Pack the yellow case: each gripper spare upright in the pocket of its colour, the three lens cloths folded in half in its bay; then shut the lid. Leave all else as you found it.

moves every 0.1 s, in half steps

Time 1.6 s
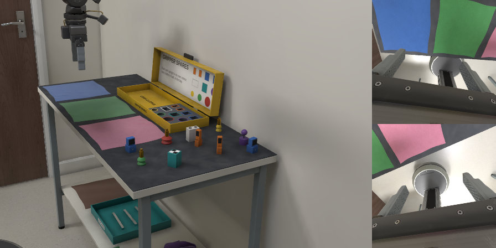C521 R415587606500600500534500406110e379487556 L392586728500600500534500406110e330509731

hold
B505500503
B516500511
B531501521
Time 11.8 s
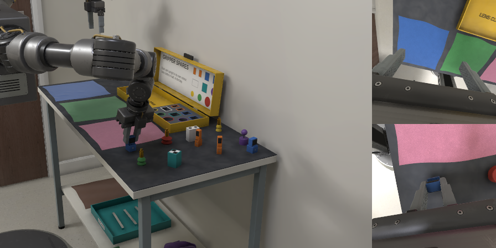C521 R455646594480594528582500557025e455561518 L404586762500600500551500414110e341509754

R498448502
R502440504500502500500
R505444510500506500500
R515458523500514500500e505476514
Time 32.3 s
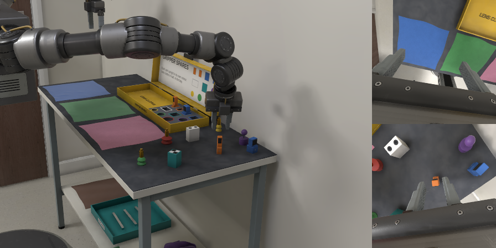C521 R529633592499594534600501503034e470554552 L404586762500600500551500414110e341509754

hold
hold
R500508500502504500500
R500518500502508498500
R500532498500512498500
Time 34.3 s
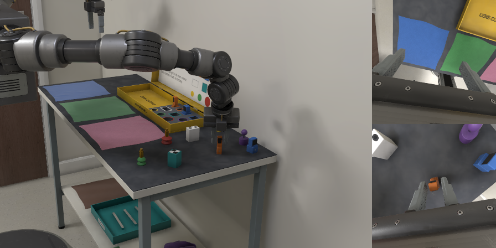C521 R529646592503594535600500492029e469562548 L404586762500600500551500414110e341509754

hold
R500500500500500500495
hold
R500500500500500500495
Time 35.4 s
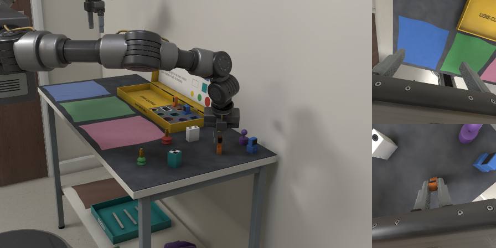C521 R529646592503594535600500492015e469562548 L404586762500600500551500414110e341509754

R500460500
R498446500
R498436504498502500500
R495438512498504500500
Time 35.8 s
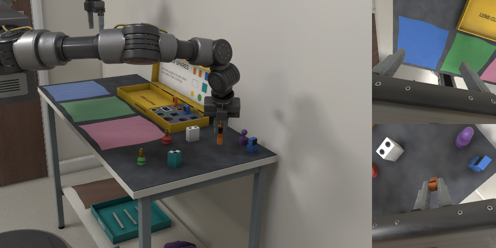C521 R529636592503594535600500492015e469557547 L404586762500600500551500414110e342509754

R490450529500508500500
R483466549500514500500
R476482569500522500500
R471492582500526500500e503496512
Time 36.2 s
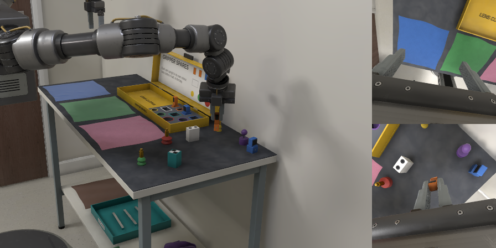C521 R526628601507594534598499482015e468553547 L404586762500600500551500414110e342509754

R469500588500528500500e505498518
R468500590502528500500
R468500590502528500500
R470498590500528500500
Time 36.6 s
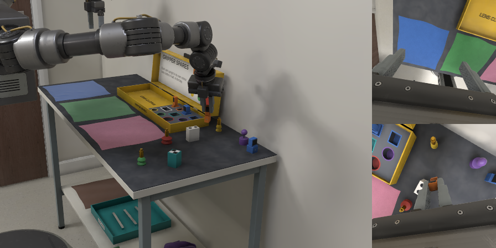C521 R520628620513594532593500463015e470553552 L404586762500600500551500414110e342509753

R468500590500530500500
R469500588500530500500
R469500588500528500500e508492569
R469498588500528500500
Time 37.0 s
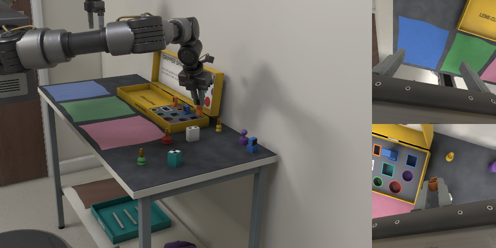C521 R514628638519594528583499445015e472553565 L404586762500600500551500414110e342509754

R469498588500528500500
R469500588500528500500
R470498588500528500500
R468500590500528500500
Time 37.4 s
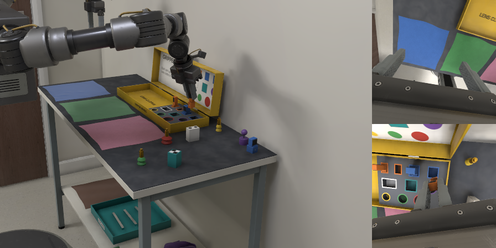C521 R508628654524594524572499431015e472553583 L404586762500600500551500414110e342509754

R469500588500528500500e484496599
R469500588500530500500e478498603
R469500582500528500500e474502599
R473508573500524500500e472508588
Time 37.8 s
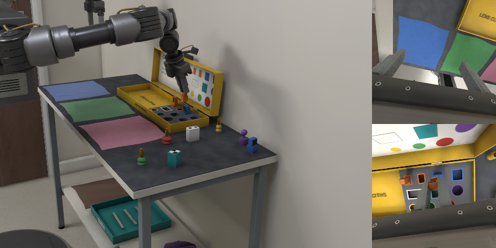C521 R501628674529594518555500416015e468553603 L404586762500600500551500414110e342509754

R483518553500516498500e478512565
R490530535500510498500e485520541
R497538518e493522524
R502538508
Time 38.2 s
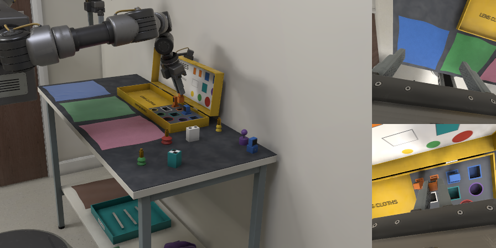C521 R499633682531594516547499412015e464556614 L404586762500600500551500414110e341509754

R502530502
R500518502
R500508500
hold
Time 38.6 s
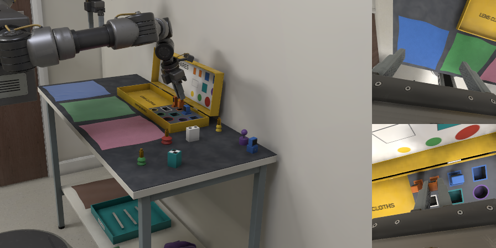C521 R499638683531594516548499412015e464559615 L404586762500600500551500414110e341509753

hold
hold
R500502498502500502500
R498506498
R498510500
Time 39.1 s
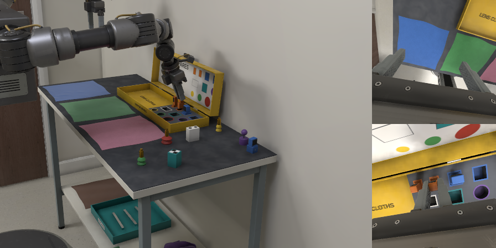C521 R499639682530594516548500412015e465560614 L404586762500600500551500414110e341509753

R498514500
R498516500
R500516500
R500518500
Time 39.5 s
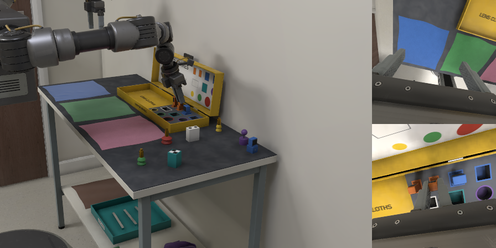C521 R499642682530594516548500412015e465562614 L404586762500600500551500414110e341509753

R500516500
R500512500
R500508500
R500504500
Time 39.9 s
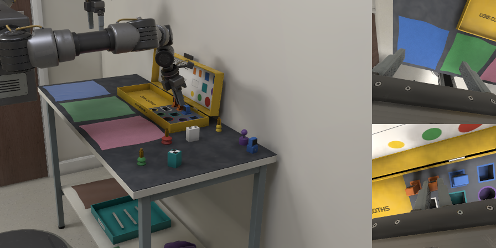C521 R499645682530594516548500412015e465563614 L404586762500600500551500414110e341509753

hold
hold
R500500500500500500510
hold
hold
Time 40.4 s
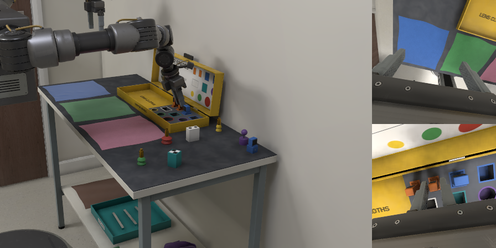C521 R499645682530594516548500412025e465564614 L404586762500600500551500414110e341509753

hold
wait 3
R500492500
R500482500
R500468498
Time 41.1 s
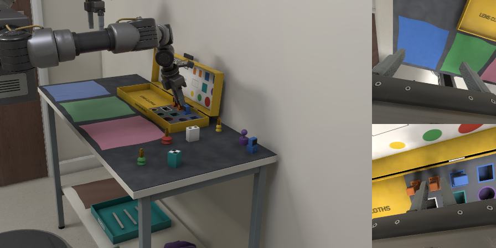C521 R499643683530594516548500412025e465563614 L404586762500600500551500414110e341509753

R500458498
R504452492
R509454485500500500503
R522468465502498498500
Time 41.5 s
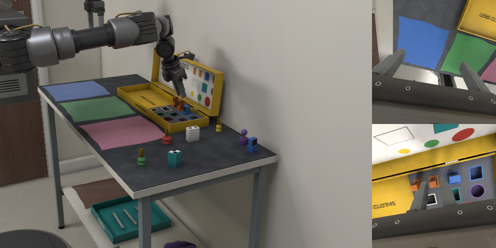C521 R499634681530594516548500412025e465557612 L404586762500600500551500414110e342509753

R533482450
R544496433502498498500e522490431
R551502425502496496500
R553504421502496496500
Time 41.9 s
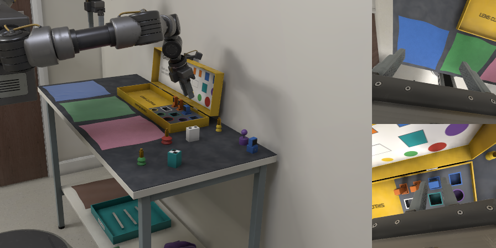C521 R508632669531593519549501413028e469556599 L404586762500600500551500414110e342509754

R551504423502496496503
R551504423502496496500
R551504423502496496500
R551504423502496496500e506502430
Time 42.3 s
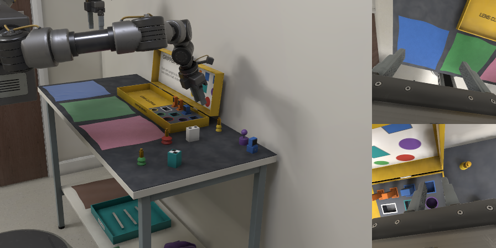C521 R518633653533592521552501414031e472557583 L404586762500600500551500414110e341509754

R551504421502496496503e504504432
R551504421502496496500e502504436
R553504421502496496500e500506440
R553504423504496496500e498506442
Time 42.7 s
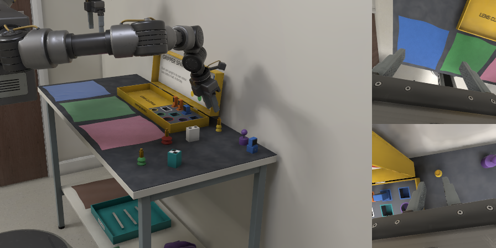C521 R529634637535591523554501416034e473558570 L404586762500600500551500414110e341509754

R553504423502496496503
R551502423502496496500
R551504421502496496500
R551504423502496496500
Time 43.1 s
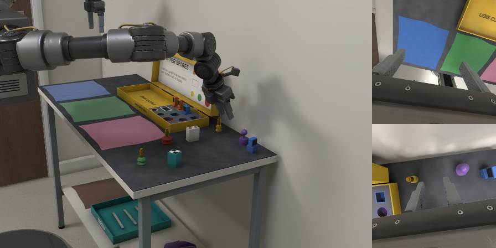C521 R538635623536590526557501418037e472560560 L404586762500600500551500414110e341509753

R551504423502498494500
R551504423502498494500
R551504421502496496503e495508476
R548502429502496496500e497502486
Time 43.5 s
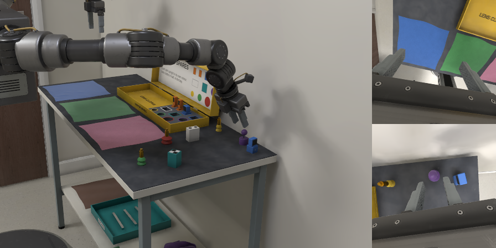C521 R550636605538588529559501419037e471562554 L404586762500600500551500414110e341509753

R544502435502496496500
R533502452
R520502467
R509500485500500498500
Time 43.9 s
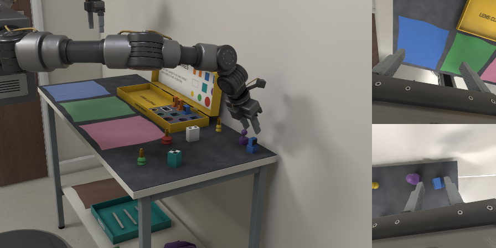C521 R556636595539587531561501420040e471563554 L404586762500600500551500414110e341509753

hold
hold
R500500502
hold
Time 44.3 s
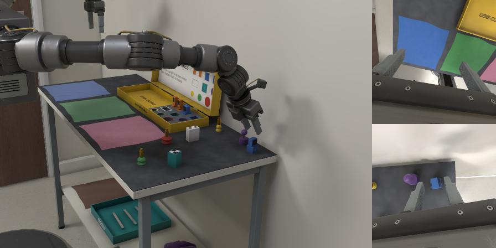C521 R557636594540586531561500420040e471564553 L404586762500600500551500414110e341509753

hold
hold
R500506502
R502514502
R504526504
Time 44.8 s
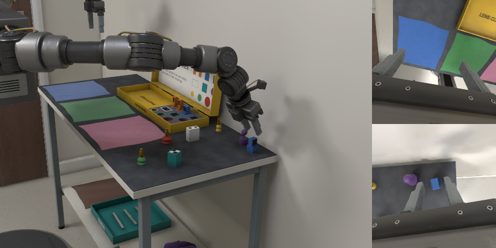C521 R557637594540586531561500420040e471565554 L404586762500600500551500414110e342509753

R506534502500498500500
R504538502
R502534500
R500524502
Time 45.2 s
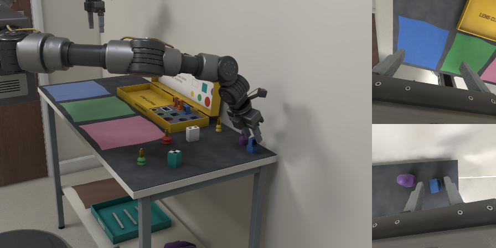C521 R558644595539587531561500421040e472569556 L404586762500600500551500414110e341509753

R500516500
hold
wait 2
R498500500500500500495
hold
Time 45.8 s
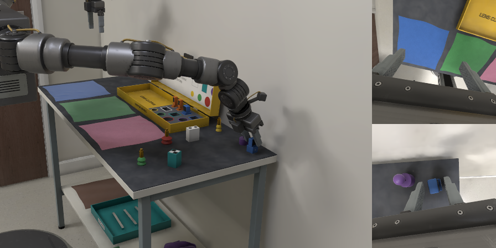C521 R558647595540586531561500421040e472571556 L404586762500600500551500414110e341509753

hold
hold
R500500500500500500495
hold
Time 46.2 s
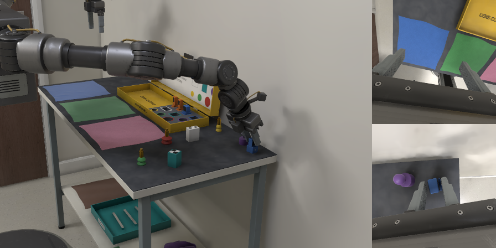C521 R558647595540586531561500421030e472571556 L404586762500600500551500414110e341509753

R500500500500500500495
hold
R500500500500500500495
hold
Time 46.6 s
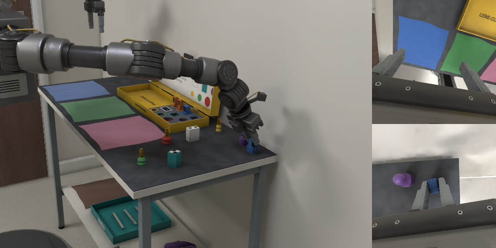C521 R558647595540586531561500421020e472571556 L404586762500600500551500414110e341509753

R500498500500500500495
hold
R500498500500500500495
hold
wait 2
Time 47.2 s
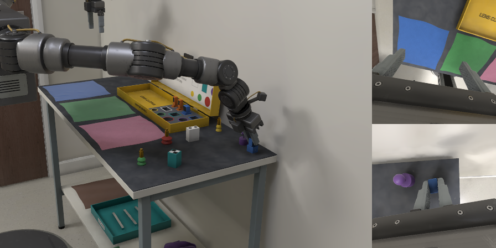C521 R558647595539587531561500421016e472571556 L404586762500600500551500414110e341509753

R500494500
R498488500
R494478500500496500500
R488474497500492500500
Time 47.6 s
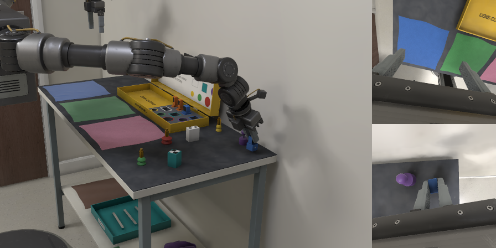C521 R558645595539587531562500422016e472569556 L404586762500600500551500414110e341509753

R476476497500482500500
R464484494500474500500
R458488493500468500500
R454490491500466502500
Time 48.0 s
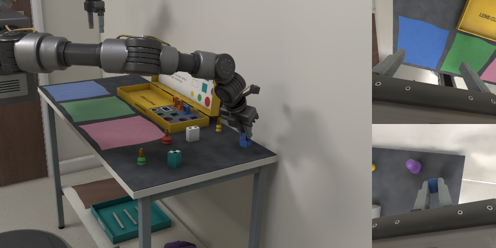C521 R550641594533587538576500435016e470566548 L404586762500600500551500414110e342509753

R454492491500464502500
R454492493500464500500e488484471
R456496495500464500500e492484471
R458496499500466500500e493486482
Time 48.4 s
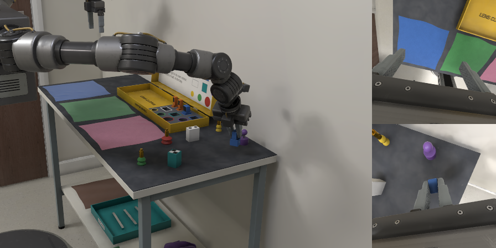C521 R541640593522587545590500456016e467563542 L404586762500600500551500414110e342509754

R462500502500466502500
R464502504500464502500
R466504506500464500500
R466502506502464500500
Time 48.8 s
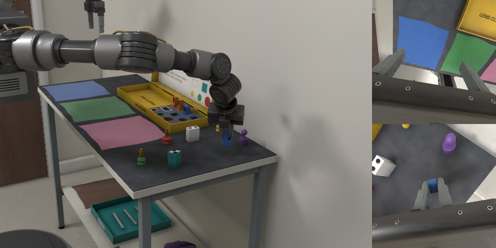C521 R534640593510587549598500479016e467562541 L404586762500600500551500414110e342509754

R466502506502464500500
R466502504500466500500
R466502504500466500500
R466502504500464500500
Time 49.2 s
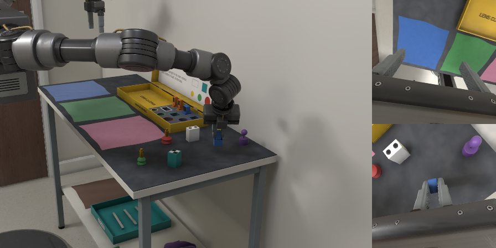C521 R528641594500587550600500501016e467560542 L404586762500600500551500414110e342509754

R466502504500464500500e505500516
R466502504500464500500e507504516
R464504504500466502500e507504520
R466502504500466502500e509498523
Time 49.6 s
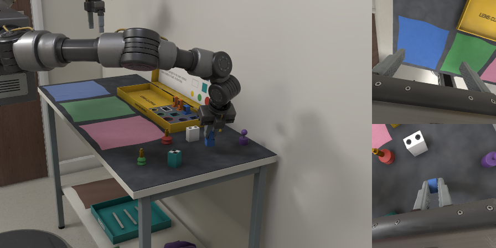C521 R520642595485586548596500529016e469560545 L404586762500600500551500414110e341509753

R468504502500468500500e505502522
R472506502500470500500
R478512501500478500500
R486514501498486500500
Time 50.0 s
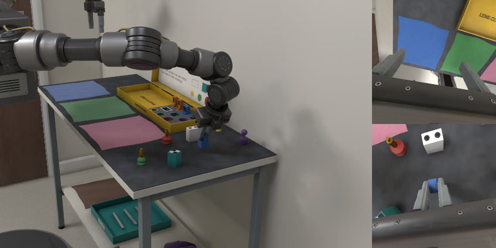C521 R515643595477586545589500546016e470561549 L404586762500600500551500414110e341509753

R494518502
R498518500500498500500
R500516498
R500510500
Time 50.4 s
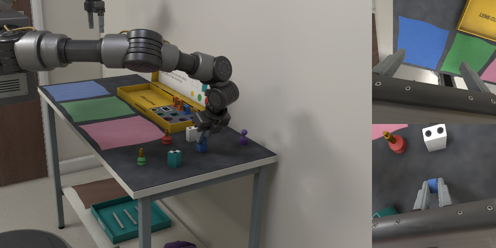C521 R514647595476587544588500547016e470562550 L404586762500600500551500414110e341509753

R500504500
hold
hold
R500500500500500500539
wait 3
